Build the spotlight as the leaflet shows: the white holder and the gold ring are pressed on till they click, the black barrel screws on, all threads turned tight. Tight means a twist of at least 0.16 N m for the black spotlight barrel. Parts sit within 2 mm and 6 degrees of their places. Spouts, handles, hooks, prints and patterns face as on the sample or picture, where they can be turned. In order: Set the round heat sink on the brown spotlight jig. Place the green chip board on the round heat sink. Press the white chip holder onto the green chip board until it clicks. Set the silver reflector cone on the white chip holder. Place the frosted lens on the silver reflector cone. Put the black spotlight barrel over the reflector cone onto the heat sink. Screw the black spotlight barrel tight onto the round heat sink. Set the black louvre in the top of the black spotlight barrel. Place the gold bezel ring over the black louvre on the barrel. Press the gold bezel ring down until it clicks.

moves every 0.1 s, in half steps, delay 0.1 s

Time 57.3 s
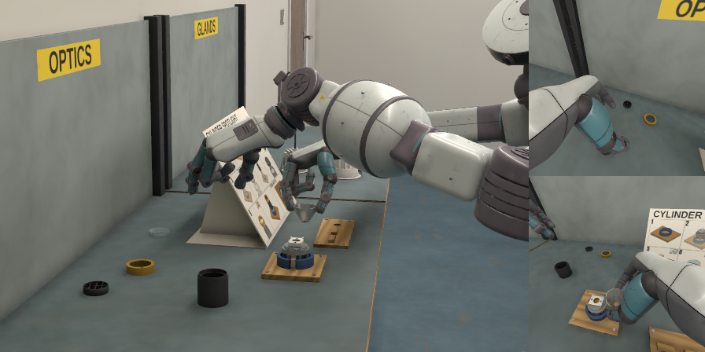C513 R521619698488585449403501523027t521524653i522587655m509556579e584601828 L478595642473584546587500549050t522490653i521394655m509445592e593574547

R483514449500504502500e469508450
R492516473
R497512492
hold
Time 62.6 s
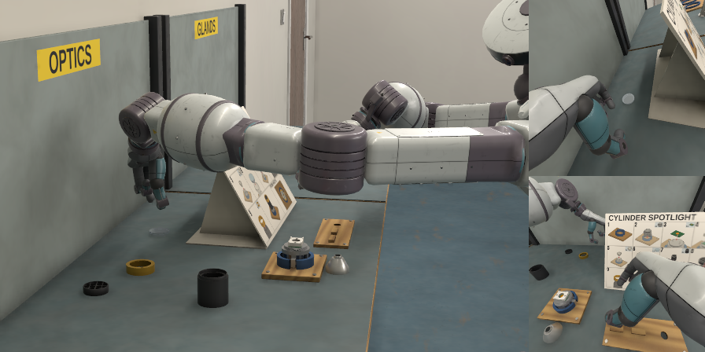C513 R532615732484583447405500530042t521515654i521601655m509554592e614599855 L438625714513599506542499409033t523478638i524405639m509445592e530577622

L494528570497538510500e484514591
L495534572497538510500e486516599
L497536574497536510500e489516604
L499536574499534510500
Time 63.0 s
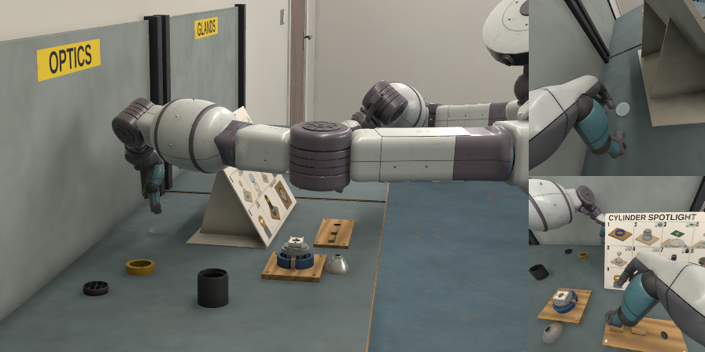C513 R532615732484583447405500530042t521515654i521601655m509554592e614600855 L437632729507600500515499401033t523478638i524405639m509445592e526580642

L500540568499530510500
L499536548500522506500
L498526528500514504500
L499514510
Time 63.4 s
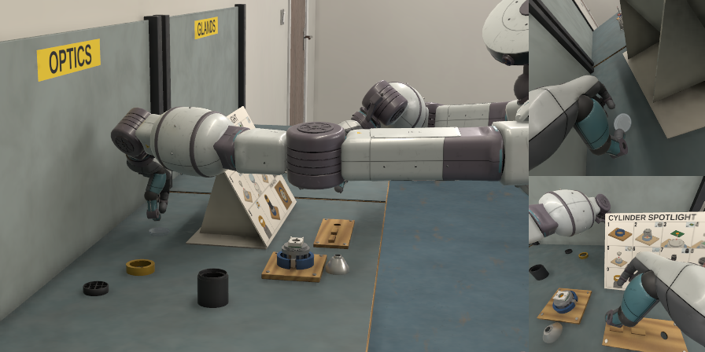C513 R532615733484583447405501530042t521515654i521601655m509554592e614599855 L436640743501600499492500400033t523478638i524405639m509445592e526584664

hold
hold
hold
L498512500
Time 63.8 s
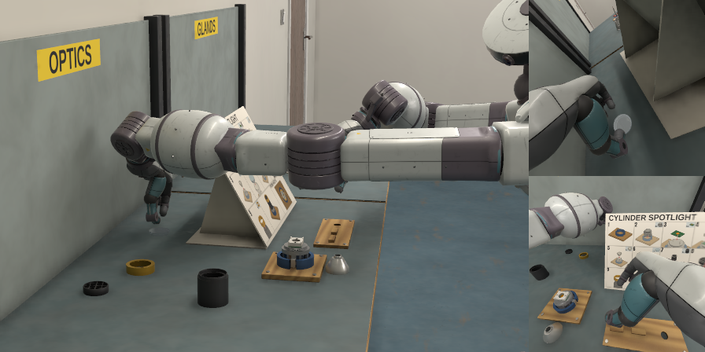C513 R532615732484583447405500530042t521515654i521601655m509554592e614599855 L436642744500600499490499401033t523478638i524405639m509445592e526585666

L498524500
L498534500
L498536500
L498528500
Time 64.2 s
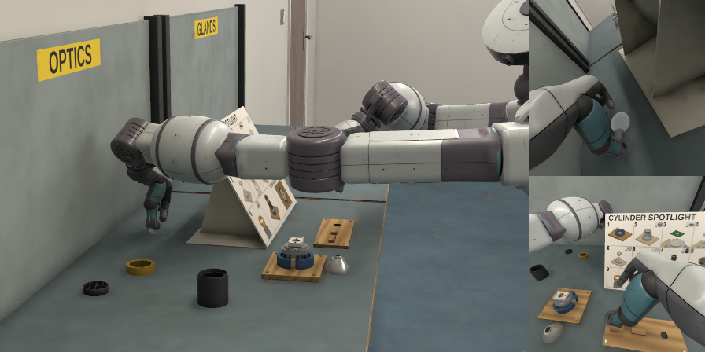C513 R532615732484583447405500530042t521515654i521601655m509554592e614600855 L436647744500600499490499401033t523478638i524405639m509445592e527587667

L498518500t501499497i501502497
L500510500t501496495i501505496
hold
L500502500t500496498i501504499
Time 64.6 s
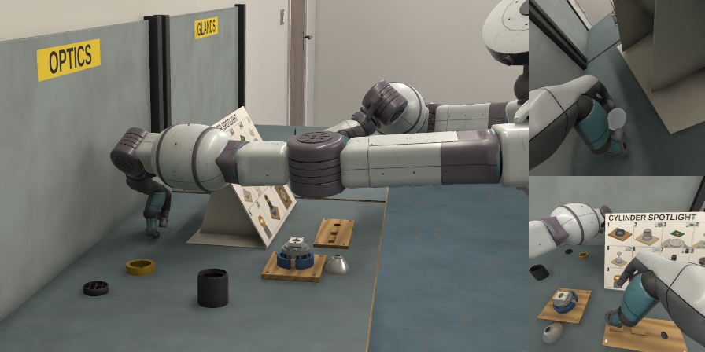C513 R532615732484583447405500530042t521515654i521601655m509554592e614599855 L436651744500600499490499401030t524477635i524407637m509445592e527590669

L500502500t499501502i500499500
L500504500t499499502i500502499m500500498
Lt500497501i500504499m500501496
Lt501495500
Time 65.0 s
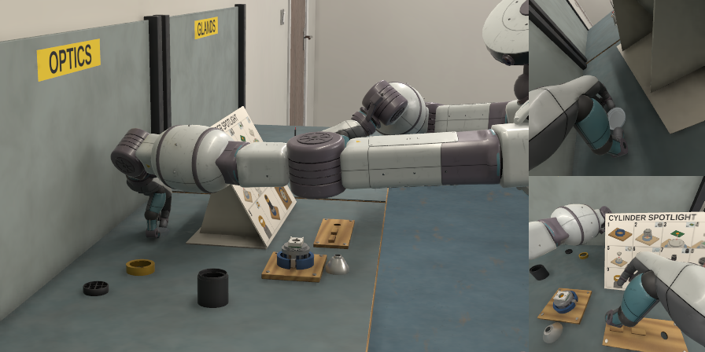C513 R532615732484583447405500530042t521515654i521601655m509554592e614599855 L436652744500600499490499401029t523476635i525408635m509445592e527590668

Lt502494497i501505498m500500496
Lm500500496
Lt501495497m500500496
Lm500500496
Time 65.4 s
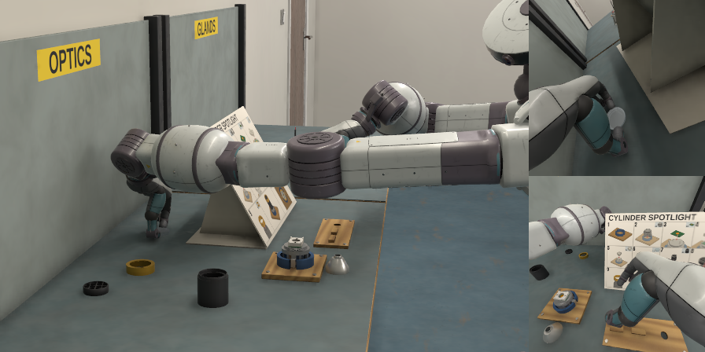C513 R532615732484583447405500530042t521515654i521601655m509554592e614600855 L436652744500600499490499401026t525475634i525410635m509446587e527590668

Lm500500496
R500500498t500498500i500502500
R502498494502496498500 L500496500m500500496
R505496486506492498500i500501500 L500492500
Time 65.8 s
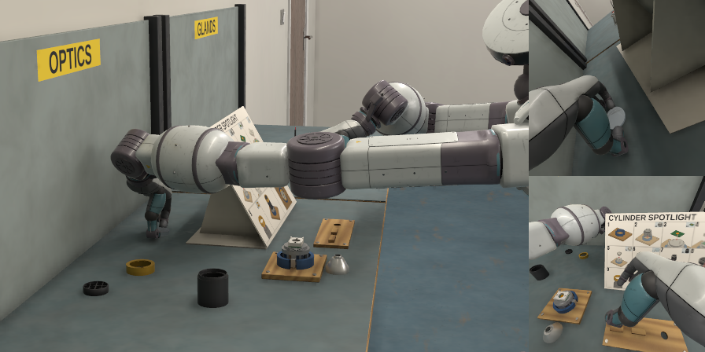C513 R532615732484583447405500530043t521515654i521601655m509554592e614600855 L436652744500600499490499401026t525474633i525409634m509446582e527590668

R510498475514486497500 L498484500
R514504463520480495500 L498476496m500498499
R517506457524474496500 L495468480500498500500e495478478
R517508457526472496500 L490462461500496500500
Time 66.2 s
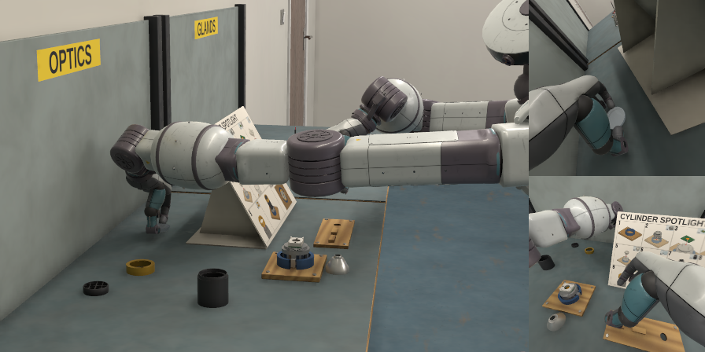C513 R535615727491588454402500520045t521513654i521603655m509554592e608596852 L436649744500600499490499401026t525474633i525409634m509445579e527589668

R517506457526472498500 L486454439500494500500
R515508459526472500500 L485450423500492500500
R514508463526472502500e458466465 L484450411500490500500
R514510463526472502500e460466467 L488450405500488500500
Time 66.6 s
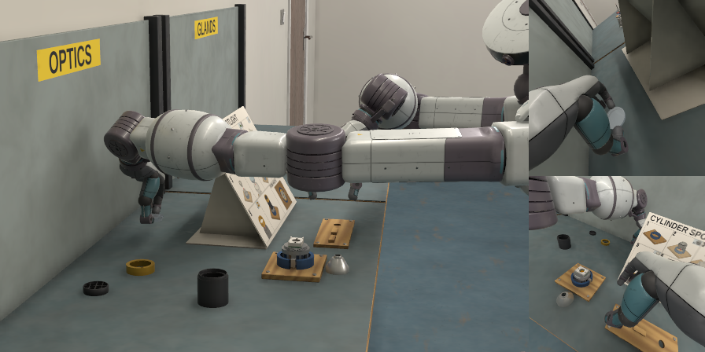C513 R539617719500596471400500499045t521513654i521603655m509554592e597590844 L433639732500600499495499400027t525474633i525409634m509444579e526584656

R514508465526472502500 L494450401500486500500e504474404
R514510465526472504500 L498454400500486498500e514474403
R514510465524472505500 L506456398500486498500e518480401
R514510465524472507500 L514456401502486500500e523484393
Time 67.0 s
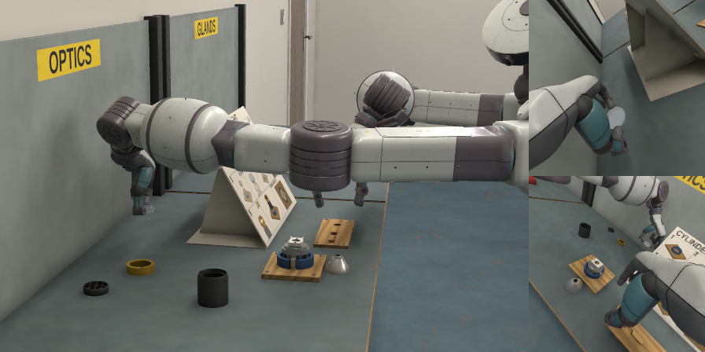C513 R542620712502600491403500477045t521513654i521603655m509554592e588583836 L431628710500600499505499400027t525474633i525409634m509444579e527578635

R514510467523472509500 L522458401502486500500e531482390
R514512467523472509500 L530460402500486498500
R514510467523472511500 L538460404500488498500
R516512467523474513500 L546466407500488500500
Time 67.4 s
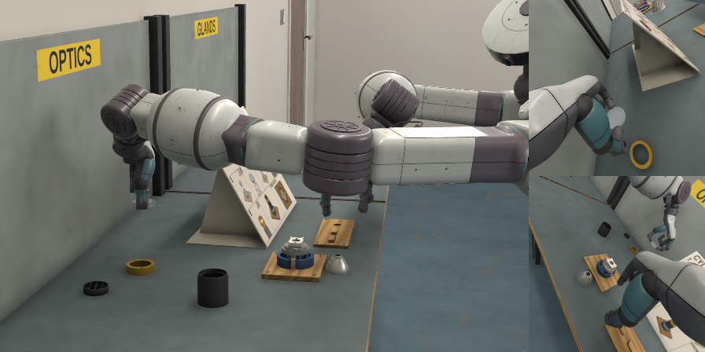C513 R545622705495599509410500457045t521513654i521603655m509554592e581578827 L436619689500600499516499401027t525474633i525409634m509444579e534575612

R516512469523474513500 L552472411500488500500
R516514469521472515500 L553474417500490498500e556490409
R516514469519472515500 L549484429500492498500e547490427
R516514469519472517500e480478463 L539494446500494498500e540498440
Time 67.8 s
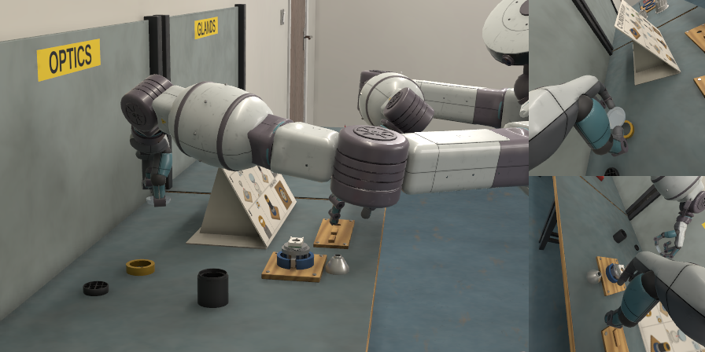C513 R547625699481595524421499439045t521513654i521603655m509554592e575573818 L447612669499600499524499403027t525474633i525409634m509444579e545573589

R514516469519472517500e480478463 L526508466
R512518469517472519500e482484463 L513510481
R514520471515472519500e486490469 L506510494500500498500
R514520471515472521500
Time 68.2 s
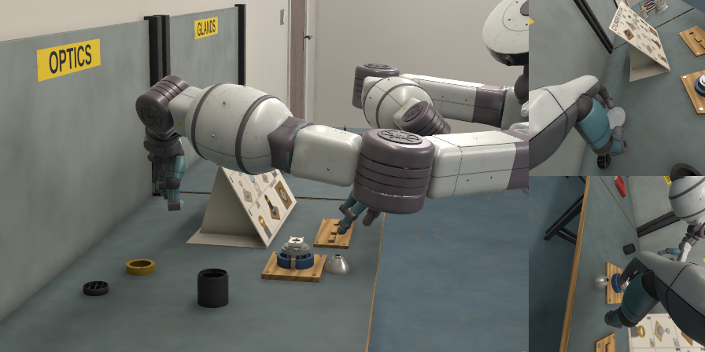C513 R550628692462587531436499423045t521513654i521603655m509554592e571569810 L453613660500600499527499404027t525474633i525409634m509444579e552574580

R514520469515472523500
R514526469513472521500
R508528468511472523500
R504530470511472523500e490504471 L498500500
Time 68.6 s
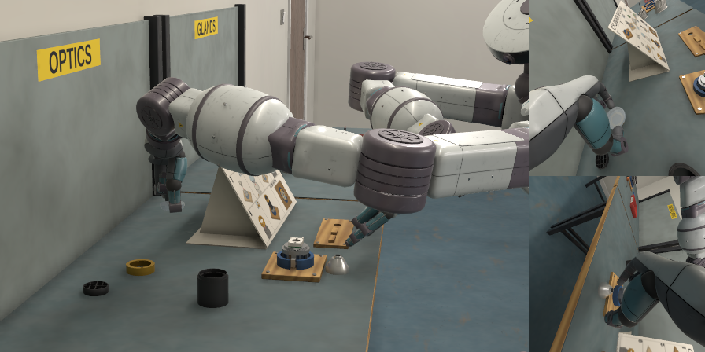C513 R552633685442576530454500411045t521513654i521603655m509554592e568568803 L454613660500600499527499404027t525474633i525409634m509444579e552573580

R498532474509474523500e491508479
R489532481505478520500e496516494
R487528491503482514500e502516506
R488518499501488508500e503504510
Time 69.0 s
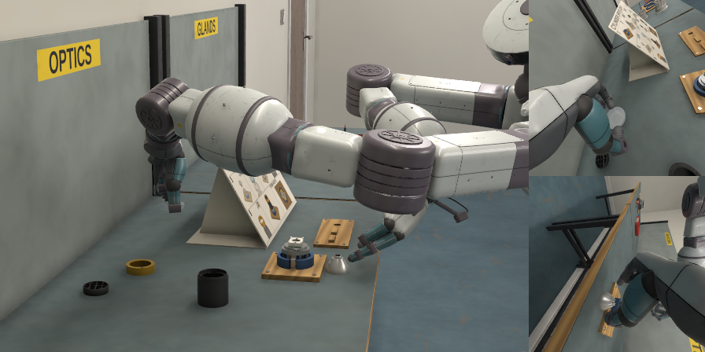C513 R551639679425563522471499404045t521513654i521603655m509554592e566570798 L454613660500600499527499404027t525474633i525409634m509444579e552573580

R494508502500494504500e503504508
hold
R500498500500500500500
hold
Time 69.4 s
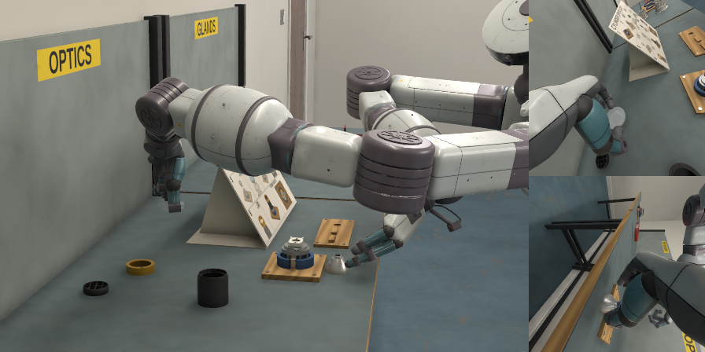C513 R549641679421559518477499403045t521513654i521603655m509554592e566571800 L453613660500600499527499404027t525474633i525409634m509444579e552573580

R498502502
R490510503
R480518507
R471524508
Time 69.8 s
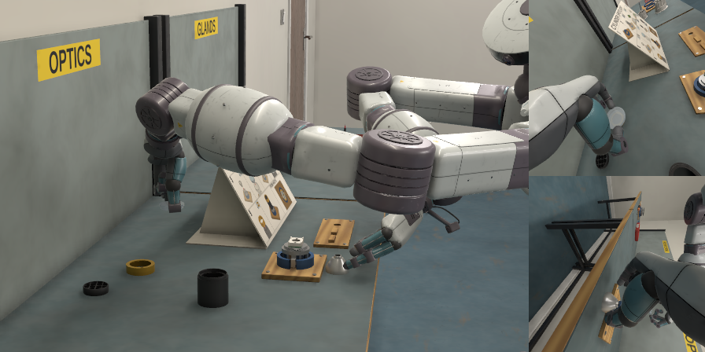C513 R547643680422559518477499403045t521513654i521603655m509554592e566572800 L454613660500600499527499404027t525474633i525409634m509444579e552573580

R469526508t500502500i500499500
R476520506t500505500i500495500e504506506
R486512505
R494504502t500504500i500495500
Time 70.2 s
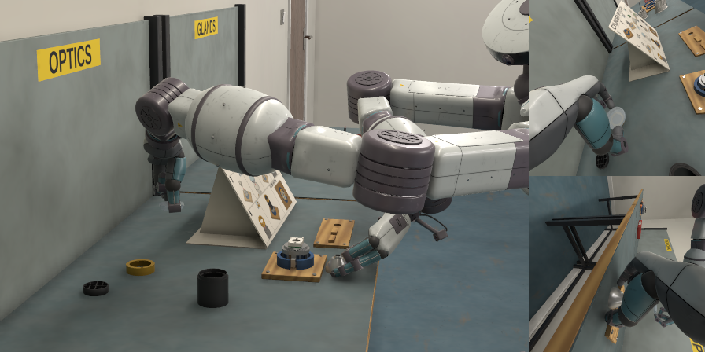C513 R542647681422559518477499403041t521516654i521600655m509554592e567575803 L453613660500600499527499404027t525474633i525409634m509444579e552573580

Rt501504500i500495500
R498502500i500495500
Rt501504500i500495500
R498502500500500500500t502504500i501494500
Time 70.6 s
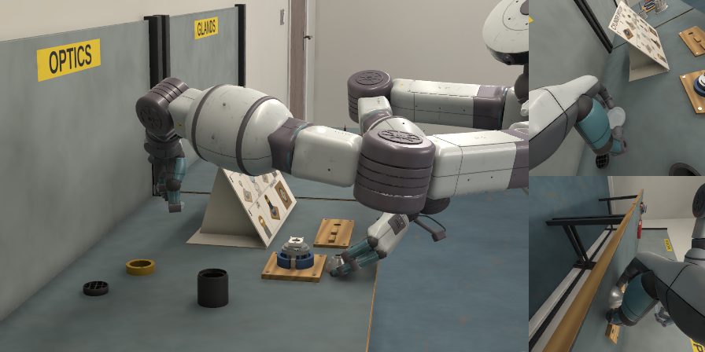C513 R541648682422559518477499403035t520518653i521594655m509554592e567574803 L454613660500600499527499404027t525474633i525409634m509444579e552573580

Rt502505500i501494500
Ri501494500
Rt501505500i501494500
Rt501505500i501494500
Rt501501500i500497500
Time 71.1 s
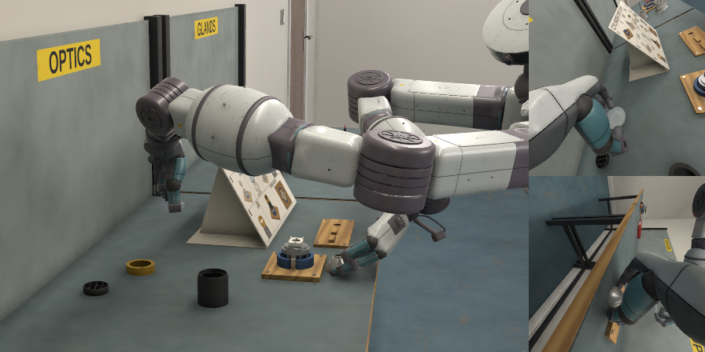C513 R541647681421559518477499403029t520523653i522590655m509554592e567574803 L454613660500600499527499404027t525474633i525409634m509444579e552573580

Rt501505499i501492498m500500499
Rt502511498i502487497m500500496
R500502502t502515497i502484496
R500496502m500500496
R500488500t502514498i502485497m500500496
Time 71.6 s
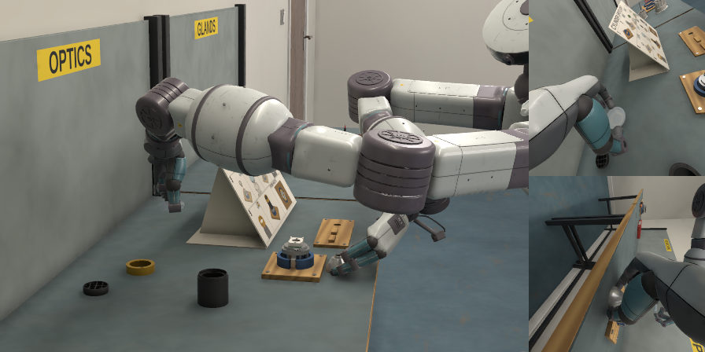C513 R541647681421559518477499403026t521524653i522588655m509554589e567574803 L454613660500600499527499404027t525474633i525409634m509444579e552573580

R502480500500502496500m500500496
R502474498499502492500t501514498m500500496
R499466492497502486500e504464502
R495464486494504476500m500500496e504456496
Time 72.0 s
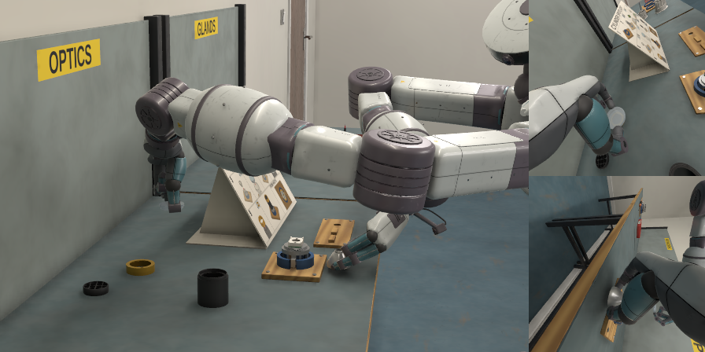C513 R541644681423562518476500403026t521524653i522587654m509554585e568571804 L453613660500600499527499404027t525474633i525409634m509444579e552573580

R492464475492506467500
R488468471490508463500
R484472469488508463500m500501498
R482480469488508463500
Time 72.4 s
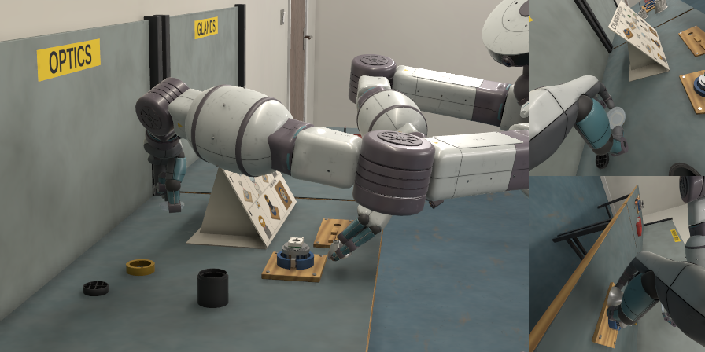C513 R540637677440578518472500404025t521525653i522587655m509554581e568563803 L454613660500600499527499404027t525474633i525409634m509444579e552574580

R480484471488506463500e499488492
R480488471486506463500e498496494
R480490471486508465500
R480492473486508465500
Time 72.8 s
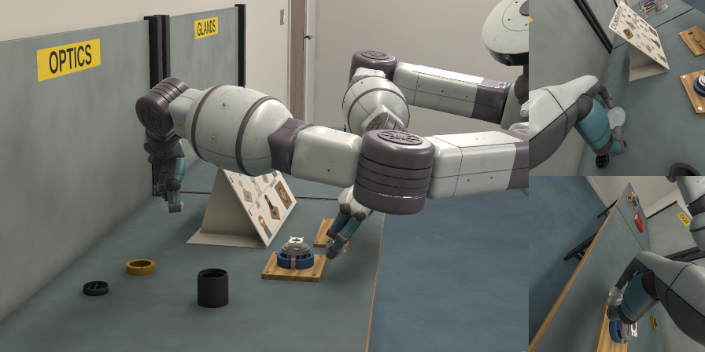C513 R537634670465593513466500406026t521525653i522587655m509555580e568561801 L453613660500600499527499404027t525474633i525409634m509444579e552573580

R480496473484508465500
R478496475484508465500
R480500475484506465500
R480500475484506465500
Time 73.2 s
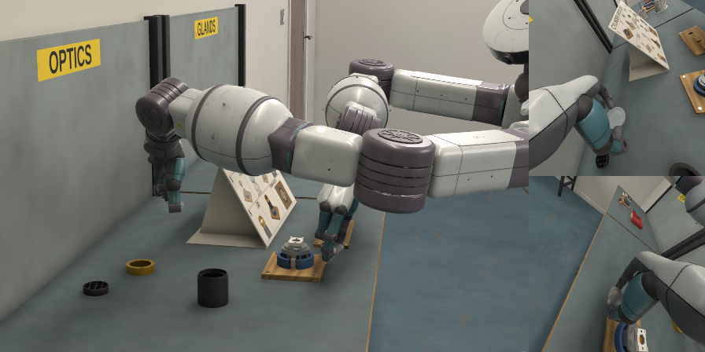C513 R534632663491600504460500408026t521525653i522587655m509555580e566566798 L453613660500600499527499404027t525474633i525409634m509444579e552573580

R480502475484508465500e491548485
R480502475482508467500e493550488
R480504475482508467500
R478504475482508467500
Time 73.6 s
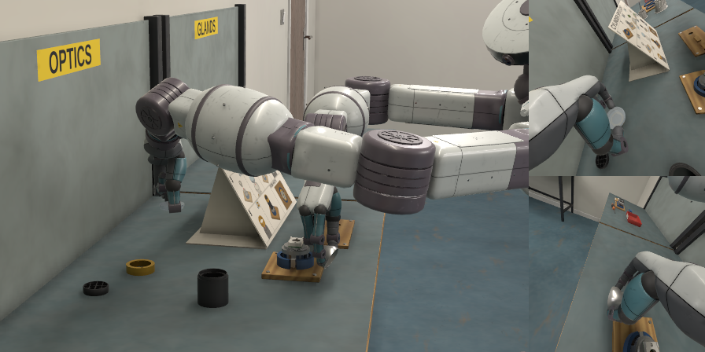C513 R531633657518598491455500411026t521525653i522587655m509555580e564577795 L454613660500600499527499404027t525474633i525409634m509444579e552574580

R478508475482508467500
R478510475480508467500
R478512475480508467500
R478516475480508469500t499514497m500501499e502568474
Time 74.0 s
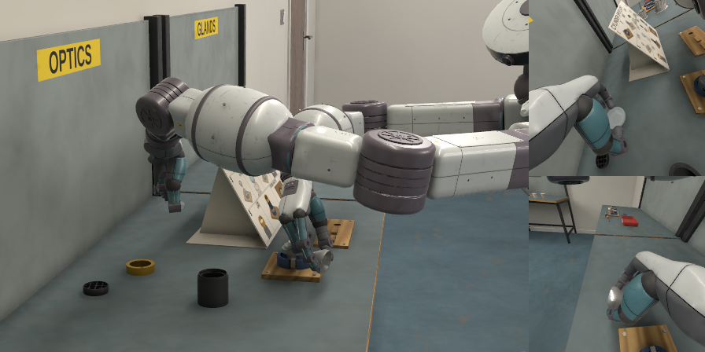C513 R527633650541588476450500413026t521525653i522587655m509555580e563592790 L454613660500600499527499404027t525474633i525409634m509444579e552574580

R478520473480508469500e504568470
R478524473480508469500e508572468
R479528477480508473500e510570469
R481530485483506477500
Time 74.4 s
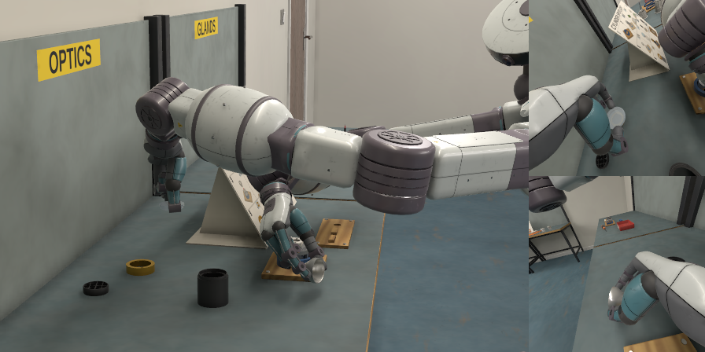C513 R523636644559571461445500416026t520525653i522587655m509556579e564607784 L454613660500600499527499404027t525474633i525409634m509444579e552574580

R487524491489504483500
R492518496493504490500t502514498
R498510500
R500504500
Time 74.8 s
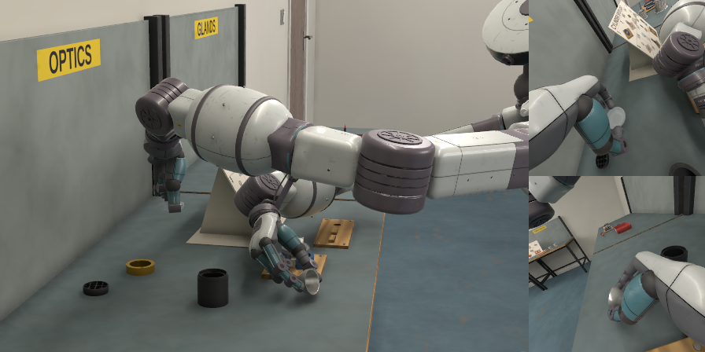C513 R520641641566558453442500418026t520525653i522587655m509556579e566618779 L453613660500600499527499404027t525474633i525409634m509444579e552573580

R500500500
hold
hold
R500504500
R500508500
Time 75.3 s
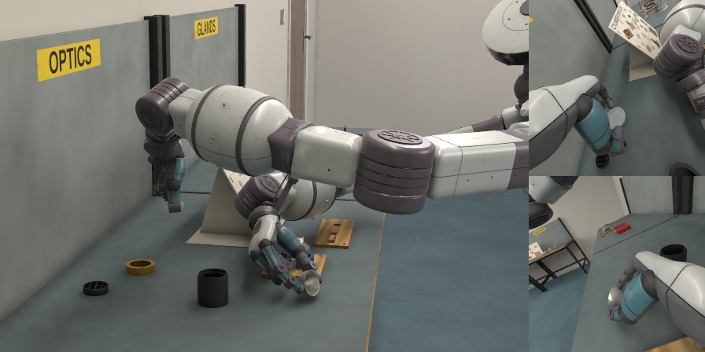C513 R520642641566558453442500419026t520525653i522587655m509556579e567618779 L453613660500600499527499404027t525474633i525409634m509444579e552573580

R500512500
R500510500t501511498i502489498
R500506500t500504500i500496500
Rt500499500i500501500
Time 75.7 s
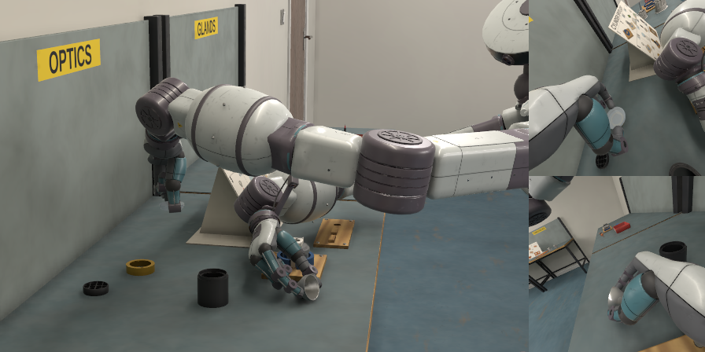C513 R520644641566558453442500419027t521525653i522587655m509556579e567620779 L453613660500600499527499404027t525474633i525409634m509444579e552574580

hold
Rt500499500
Ri500501500
Rt500497500i500502500
